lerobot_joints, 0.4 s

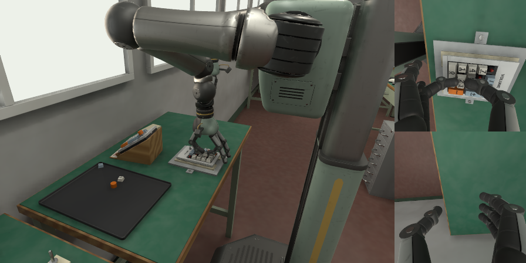R joints 126 64 -126 126 -79 10 59, 415 -334 172, -1 0 -100, 1 100 0, 72, tips 0 -45 145, 23 44 147, 0 44 147, -23 44 147. L joints 97 11 -116 128 -65 -5 23, 297 36 43, -8 1 -100, 100 -1 -8, 8, tips 0 16 129, 23 -78 145, 0 -10 131, -23 -78 145. Torso joints 708. Base. Camera 51 759 479, 33 -85 -41, -93 -38 3
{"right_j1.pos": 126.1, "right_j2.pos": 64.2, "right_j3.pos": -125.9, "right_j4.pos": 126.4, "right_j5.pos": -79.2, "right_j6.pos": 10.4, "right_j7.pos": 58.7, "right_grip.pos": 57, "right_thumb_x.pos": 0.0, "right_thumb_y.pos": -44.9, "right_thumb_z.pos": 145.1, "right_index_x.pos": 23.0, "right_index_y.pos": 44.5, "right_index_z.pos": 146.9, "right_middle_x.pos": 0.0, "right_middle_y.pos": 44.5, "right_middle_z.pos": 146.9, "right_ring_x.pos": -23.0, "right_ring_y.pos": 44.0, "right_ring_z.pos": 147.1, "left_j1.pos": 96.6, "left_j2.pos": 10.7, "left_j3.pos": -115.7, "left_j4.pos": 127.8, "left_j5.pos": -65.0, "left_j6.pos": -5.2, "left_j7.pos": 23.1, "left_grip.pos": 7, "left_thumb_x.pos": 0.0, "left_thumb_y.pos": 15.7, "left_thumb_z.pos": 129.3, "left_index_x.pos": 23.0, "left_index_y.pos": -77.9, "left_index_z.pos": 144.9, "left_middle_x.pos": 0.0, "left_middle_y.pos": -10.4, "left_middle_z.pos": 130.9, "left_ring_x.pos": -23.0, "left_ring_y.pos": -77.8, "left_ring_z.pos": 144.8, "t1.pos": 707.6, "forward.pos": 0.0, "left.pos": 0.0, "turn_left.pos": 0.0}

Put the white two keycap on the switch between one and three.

{"right_j1.pos": 126.2, "right_j2.pos": 64.2, "right_j3.pos": -125.9, "right_j4.pos": 126.4, "right_j5.pos": -79.3, "right_j6.pos": 10.5, "right_j7.pos": 58.7, "right_grip.pos": 57, "right_thumb_x.pos": 0.0, "right_thumb_y.pos": -45.3, "right_thumb_z.pos": 145.1, "right_index_x.pos": 23.0, "right_index_y.pos": 44.4, "right_index_z.pos": 146.8, "right_middle_x.pos": 0.0, "right_middle_y.pos": 44.5, "right_middle_z.pos": 146.4, "right_ring_x.pos": -23.0, "right_ring_y.pos": 44.6, "right_ring_z.pos": 147.8, "left_j1.pos": 96.2, "left_j2.pos": 10.5, "left_j3.pos": -116.5, "left_j4.pos": 127.4, "left_j5.pos": -64.5, "left_j6.pos": -5.9, "left_j7.pos": 22.7, "left_grip.pos": 8, "left_thumb_x.pos": 0.0, "left_thumb_y.pos": 16.7, "left_thumb_z.pos": 129.3, "left_index_x.pos": 23.0, "left_index_y.pos": -78.0, "left_index_z.pos": 144.8, "left_middle_x.pos": 0.0, "left_middle_y.pos": -11.4, "left_middle_z.pos": 130.9, "left_ring_x.pos": -23.0, "left_ring_y.pos": -78.7, "left_ring_z.pos": 144.7, "t1.pos": 707.2, "forward.pos": 0.0, "left.pos": 0.1, "turn_left.pos": 0.0}
